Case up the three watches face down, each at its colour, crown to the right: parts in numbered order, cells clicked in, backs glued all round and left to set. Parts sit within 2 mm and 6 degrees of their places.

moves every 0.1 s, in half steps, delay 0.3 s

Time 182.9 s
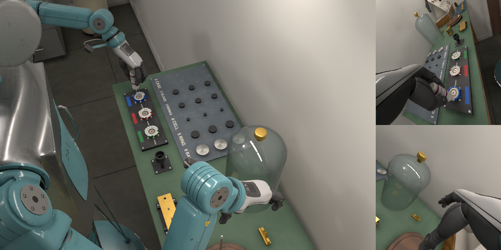C551 R525684340500600500594500533096t515488623i521606624m504606625e472687291 L444718481500600500414500551016t515469624i524438626m506439625e355656496

L499500480
L502500480
L507498481
L510500484
L515500487
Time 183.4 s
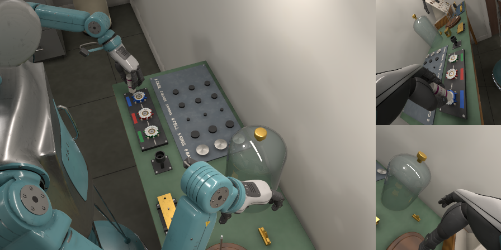C551 R525684340500600500594500533096t515488623i521606624m504606625e472687291 L442718476500600500414500551016t515469624i524438626m506439625e353656495

L518500490
L519500495
L517500499
L518500503e518502506
L519500507
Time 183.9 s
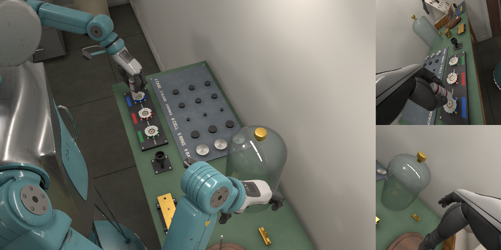C551 R525684340500600500594500533096t515488623i521606624m504606625e472687291 L445718472500600500414500551016t515469624i524438626m506439625e357654497

L517498512
L513500513
L510500515
L505500519
L501500520
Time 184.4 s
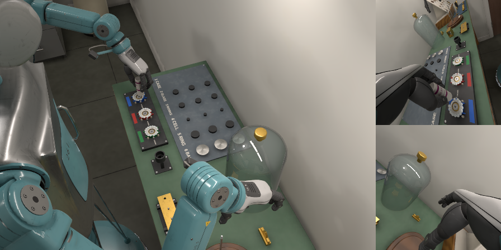C551 R525684340500600500594500533096t515488623i521606624m504606625e472687291 L450718474500600500414500551016t515469624i524438626m506439625e361656498

L498498520
L497492515
L498484510
L500476500
L502474493
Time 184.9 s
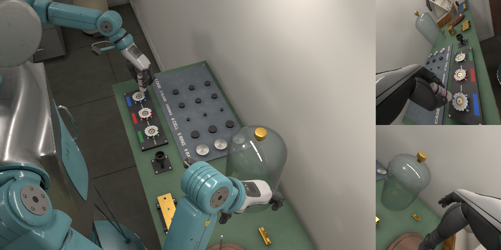C551 R525684340500600500594500533096t515488623i521606624m504606625e472687291 L451718478500600500414500551016t515469624i524438626m506439625e362657499

L502482493
hold
hold
hold
hold
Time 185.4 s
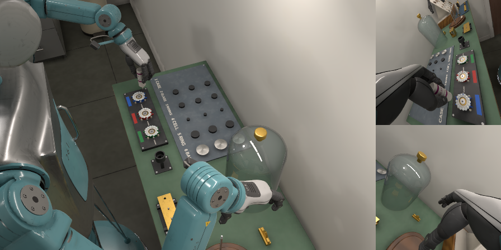C551 R525684340500600500594500533096t515488623i521606624m504606625e472687291 L451712479500600500414500551016t515469624i524438626m506439625e362652500

L504496486
L509492467
L515486440
L520482418
L525478401
L527478397
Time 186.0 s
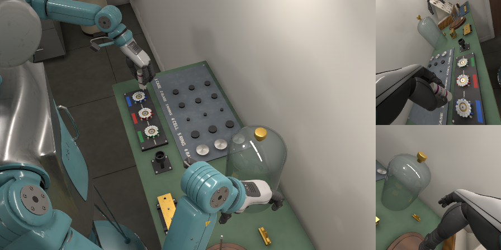C551 R525684340500600500594500533096t515488623i521606624m504606625e472687291 L452711474500600500414500551016t515469624i524438626m506439625e363654500

L527478395
L527480395
L528484393
L528490393499502498500
L527494392
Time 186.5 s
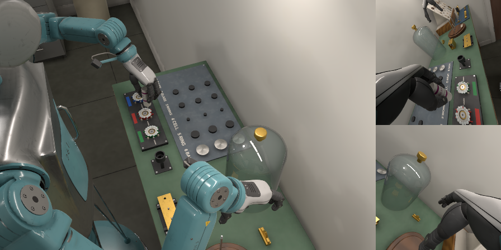C551 R525684340500600500594500533096t515488623i521606624m504606625e472687291 L459706447500600500414500551016t515469624i524438626m506439625e376671495

L526498393499500498500
L525502399
L522508411499500498500
L514524442
L507544474
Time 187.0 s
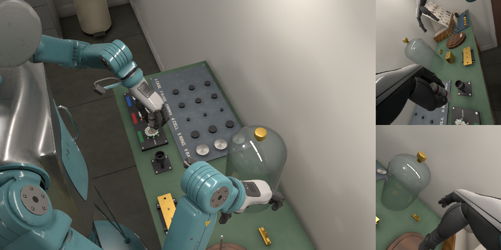C551 R525684340500600500594500533096t515488623i521606624m504606625e472687291 L467704418501600500414501551016t515469624i524438626m506439625e401688480

L501550492
L499548498
L500542500
L500536500
L498526501
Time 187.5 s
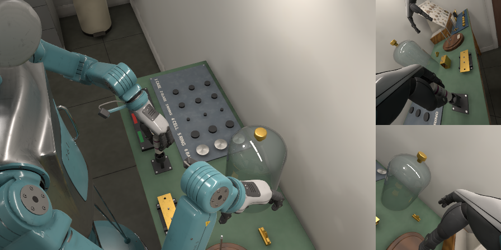C551 R525684340500600500594500533096t515488623i521606624m504606625e472687291 L469713407501600500414501552016t515469624i524438626m506439625e406694470

L500516503t501487496i498510496m500504498
L500508500t500496499i499503499m500501499
Lt500501500i500499500m500499500
Lt500501500i500499500m500499500
Lt500502500i500498500m500498500
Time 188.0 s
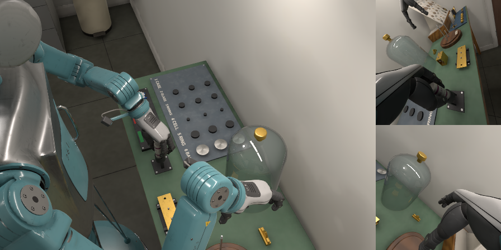C551 R525684340500600500594500533096t515488623i521606624m504606625e472687291 L469720407501600500414501552016t515469624i524438625m506439625e401696470

Lt500502500i500498500m500497500
Lt501505500i500493500m500493500
Lt501506500i500493500m500492500
hold
Lt500502500
hold
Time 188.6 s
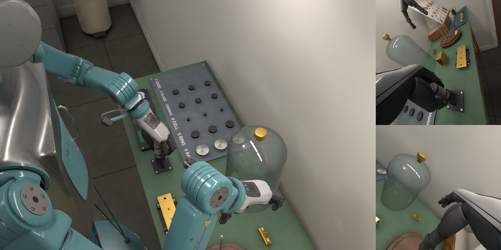C551 R525684340500600500594500533096t515488623i521606624m504606625e472687291 L469720407501600500414501552024t515473624i524434626m506435625e401696470

hold
hold
L500486500t500505500i500495499m500494500
L500468500t500511500i500489499m500489500
L500448500t500516500i500484500m500485500
L500436500t500514500i500487500m500487500
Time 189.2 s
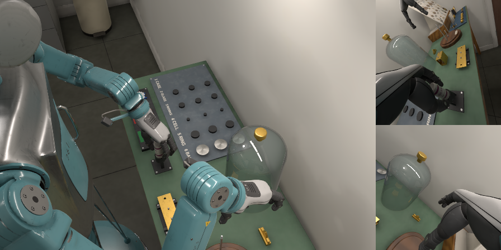C551 R525684340500600500594500533096t515488623i521606624m504606625e472687291 L469720407501600500414501552035t515478624i524428626m506428625e401696470

L500442500
L500458500
L500480500t500501500m500499500
hold
hold
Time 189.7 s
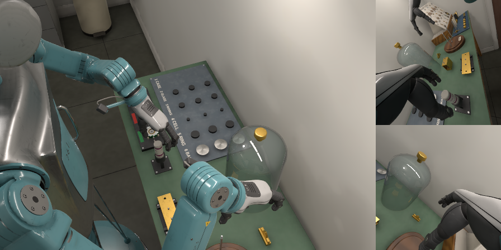C551 R525684340500600500594500533096t515488623i521606624m504606625e472687291 L469706407502600500414502552069t515495624i524411625m506411625e408693470

hold
Lt500502501i498497501m500505499
Lt500507501i496492501m499525490
Lt500512500i493488500m499539472
Lt500513498i493488498m500537458
Lm502521465
hold
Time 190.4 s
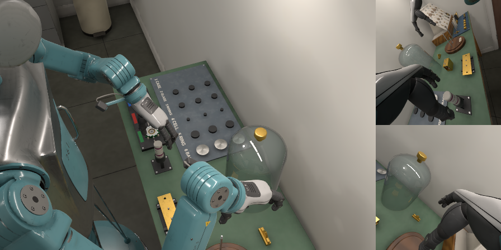C551 R525684340500600500594500533096t515488623i521606624m504606625e472687291 L469705407501600500414501552070t515501625i521404626m505427619e410693470

Lm500502493
Lt501501500m500500495
Lm500499496
hold
L506502501t500490501i500505501m500500499
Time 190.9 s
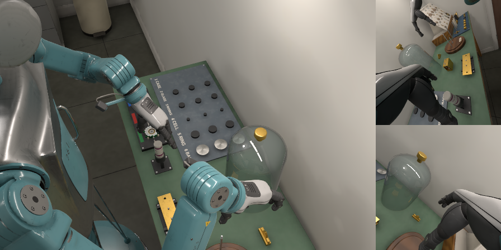C551 R525684340500600500594500533096t515488623i521606624m504606625e472687291 L469705407501600500414501552071t515511623i515395624m506457578e410693470

L515510506t500489501i500510501
L526518510t500489501i500512501
L536526512t500491498i500513494
L540528514t500490493i500513488
L540530514t500487484i501513483
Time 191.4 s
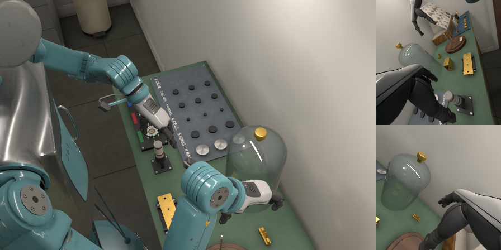C551 R525684340500600500594500533096t515488623i521606624m504606625e472687291 L472706408501600500414501552058t515503624i515403625m506456575e410693470

L540530514500500500500t500489485i500508488
L541530512t499496491i500503494
L541530512t500499497i500499500
L540530514500500500500t500495498i500504498m500500499
L540528514t500499499i500501500
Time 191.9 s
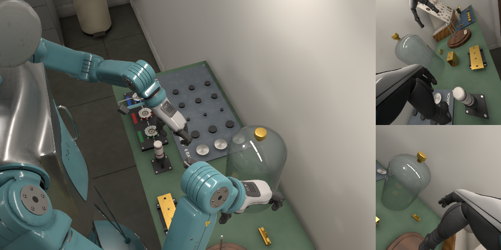C551 R525684340500600500594500533096t515488623i521606624m504606625e472687291 L482714411501600500414501552031t516485609i516423608m506456575e411692470

L540528514t500497499i500503499
L540530514t501500499i500499500
L540530514i500499500m500500501
L539532512500500500500
L532538510
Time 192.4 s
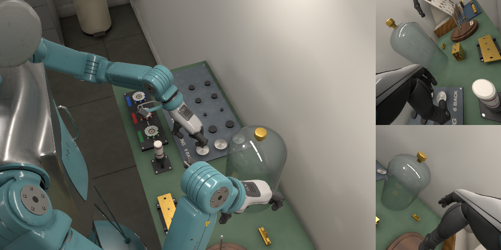C551 R525684340500600500594500533096t515488623i521606624m504606625e472687291 L493722415500600499414500552027t516482607i516425607m506456574e415692468

L522540508
L511536504
L503528500
L500514500
hold
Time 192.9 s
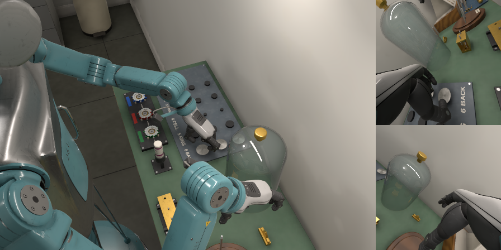C551 R525684340500600500594500533096t515488623i521606624m504606625e472687291 L501732418500600499414500552027t517482606i516424607m506456575e418692465

hold
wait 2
L500506500
L500514500
L500516500
L500514500
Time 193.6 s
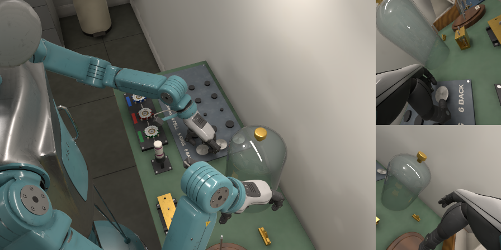C551 R525684340500600500594500533096t515488623i521606624m504606625e472687291 L502735418500600499414500552027t517482606i516424607m506456575e418693464

L500510500
hold
hold
Lt500498500i500503500
Lt500495500i500505500
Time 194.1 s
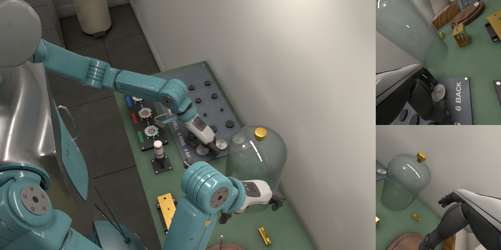C551 R525684340500600500594500533096t515488623i521606624m504606625e472687291 L502738418500600500414500552027t517482606i516424607m506456575e417693463

hold
Li500505500
Lt500502500i500501500
Lt500499499i500502499m500500498
Li500502499m500500497
Lt500497499i500503499m500500497
Lt500497499i500504499m500500497
Lm500500497
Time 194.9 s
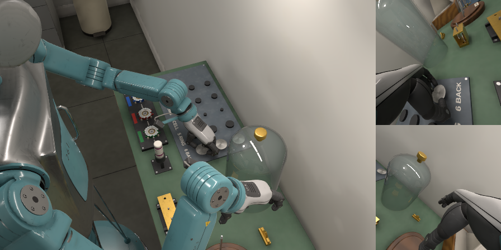C551 R525684340500600500594500533096t515488623i521606624m504606625e472687291 L502738418500600499414500552023t516480606i517429607m506456574e417693463

Lm500500497
L500500500m500500497
L500494500
L500486500m500500497
L496468501
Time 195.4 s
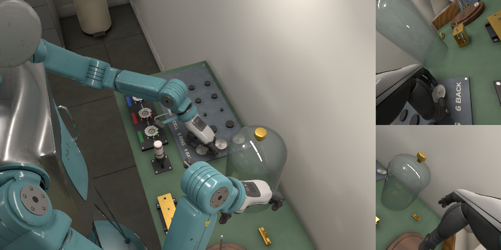C551 R525684340500600500594500533096t515488623i521606624m504606625e472687291 L502738418500600499414500552021t517479606i517429607m506456569e417693463

L487454506
L455462521500498500500
L422480534500494500500
L402492542501494502500
L401498543501494502500
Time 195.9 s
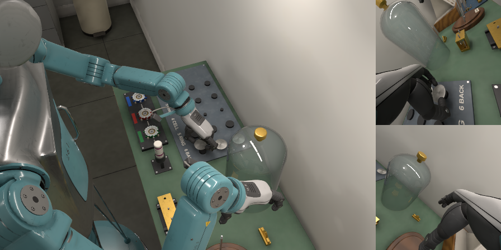C551 R525684340500600500594500533096t515488623i521606624m504606625e472687291 L499730419501600499414501551021t517478606i517428608m506456565e417692465

L401500543498494501500
L402502542498494501500
L411504540501494502500
L426506533501496502500
L454516520
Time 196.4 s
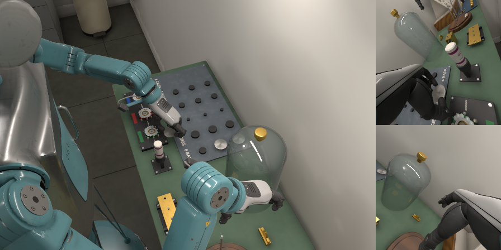C551 R525684340500600500594500533096t515488623i521606624m504606625e472687291 L474729430501600499411501546021t517478606i517428608m506456565e394691479

L481526508
L495520504
L500506500
hold
hold
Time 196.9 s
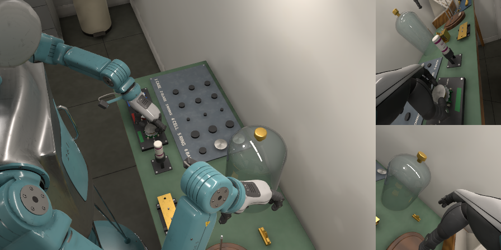C551 R525684340500600500594500533096t515488623i521606624m504606625e472687291 L460732436500600500410500544021t517478606i517428608m506456565e378685486

hold
L500508500
L500512500
L500512500
L500508500
L500506500
L500506500
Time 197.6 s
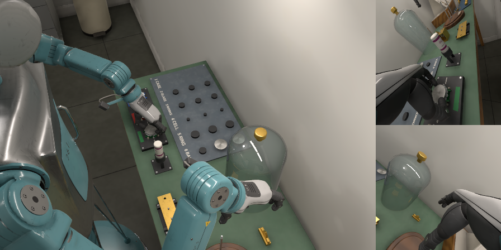C551 R525684340500600500594500533096t515488623i521606624m504606625e472687291 L460734436500600500410500544021t517478606i517428608m506456565e377685485

L500504500500498500500
L500504500t500498500i501504499
L500504500500500500500t500499500i500501500
Lt500501500i500499500
Li500498500
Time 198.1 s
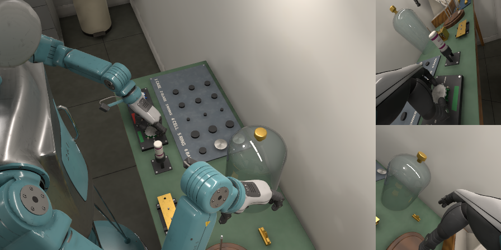C551 R525684340500600500594500533096t515488623i521606624m504606625e472687291 L460735436500600500410500544021t517478606i517428607m506456565e377686485

Lt500503500i500498500
L498504501t498503500i499497500
Lt499504501
Lt499504501
Lt500504501i500499500
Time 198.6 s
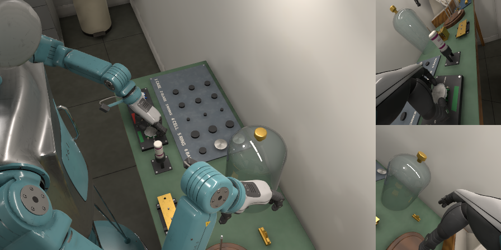C551 R525684340500600500594500533096t515488623i521606624m504606625e472687291 L460736436500600500410500544023t517479606i517427607m506456565e377686485

Lt501501500i500499500m500500503
Lm500500506
Lt500499499m500500506
Lt500499500m500500505
L500498500m500500503
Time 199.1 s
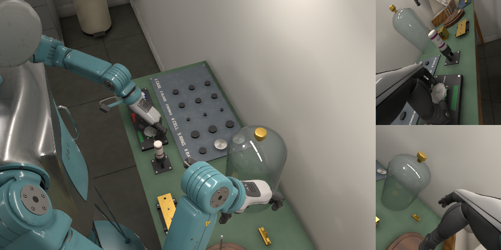C551 R525684340500600500594500533096t515488623i521606624m504606625e472687291 L460736436500600500410500544029t516484607i516424607m506456566e377686485

L500486500m500500502
L506474498
L530466493500496500500m500500501
L559464487500490500500
L583476481500486500500
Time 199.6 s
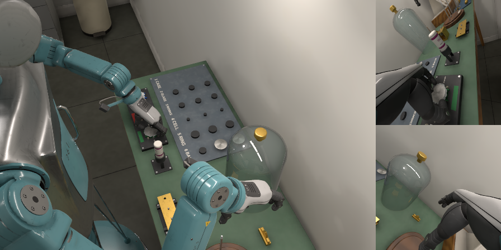C551 R525684340500600500594500533096t515488623i521606624m504606625e472687291 L460735436500600500410500544028t516483607i516424607m506456573e377686485

L597492476500484500500
L602498475500482500500
L602500475500480500500
L602500475502480499500
L602500475500480497500
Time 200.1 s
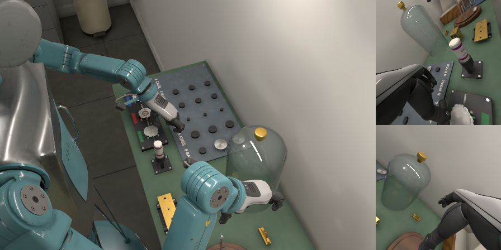C551 R525684340500600500594500533096t515488623i521606624m504606625e472687291 L477728432500600500406500535028t516483607i516424607m506456574e393692478

L600500477500480497500
L596502478502482499500
L577510483500486500500
L552522488499492498500
L527528495500496497500
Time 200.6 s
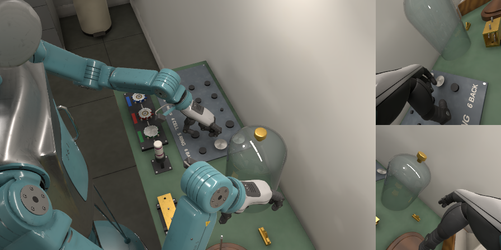C551 R525684340500600500594500533096t515488623i521606624m504606625e472687291 L504728426500600500402500518028t516483607i516424607m506456574e417694462

L508528501
L500518500
hold
hold
hold
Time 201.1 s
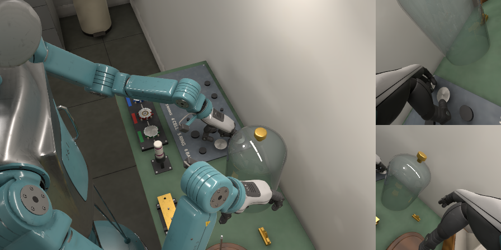C551 R525684340500600500594500533096t515488623i521606624m504606625e472687291 L517734423500600500401500510028t516483607i516424607m506456574e426692454

hold
L500508500
L500514500
L500518500
L500516500
L500510500
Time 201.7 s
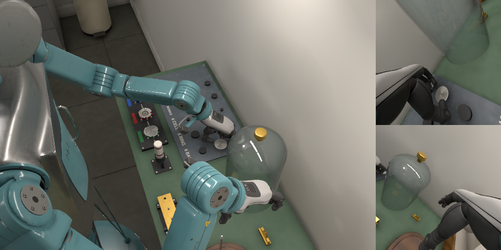C551 R525684340500600500594500533096t515488623i521606624m504606625e472687291 L516735423500600500401500510028t516483607i516424607m506456574e425693453

hold
hold
L500500500t500497500i500502501
Lt500494500i500505501
hold
Li501505500
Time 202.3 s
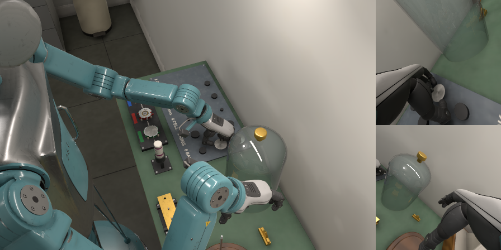C551 R525684340500600500594500533096t515488623i521606624m504606625e472687291 L516738423500600500401500510028t516483607i516424607m506456574e425693453

Lt500501500i500502499
Lt500499499i500503498m500500498
Lm500500497
Lt501496499i501504499m500500497
Lm500500497
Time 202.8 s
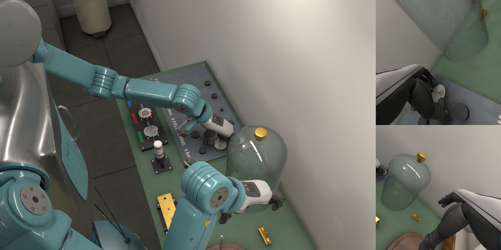C551 R525684340500600500594500533096t515488623i521606624m504606625e472687291 L516738423500600500401500510023t516480607i517428608m506456574e425693453

Lm500500497
Lt500496499m500500497
Li500504499m500500497
L500496500
L500486500t500497499m500499498
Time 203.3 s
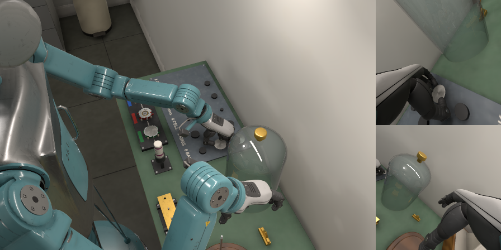C551 R525684340500600500594500533096t515488623i521606624m504606625e472687291 L516738423500600500401500510021t517479606i517429607m506456569e425693453

L497466503
L484452508
L452460524
L421480542
L404492551
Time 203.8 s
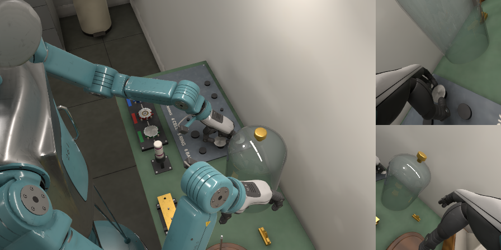C551 R525684340500600500594500533096t515488623i521606624m504606625e472687291 L516733423500600500401500510021t517478606i517429608m506455566e425693454

L400498552
L401502553
L401502553
L400502552
L402500551
